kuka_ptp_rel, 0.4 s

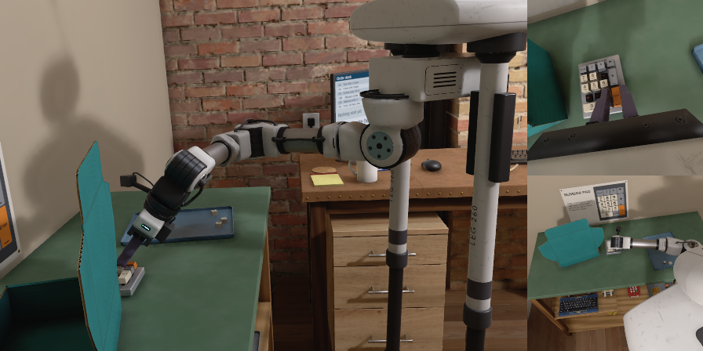R joints 56 86 -88 114 -131 86 79, 821 -38 50, 58 -22 -78, -35 -94 0, 19. Torso joints 600. Base. Camera 832 965 475, -29 -92 -27, -95 31 -5

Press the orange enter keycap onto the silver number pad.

PTP_REL {A1 -0.07, A2 0.19, A3 0.31, A4 -0.05, A5 0.32, A6 0.16, A7 -0.13}
GRIP(0.2)
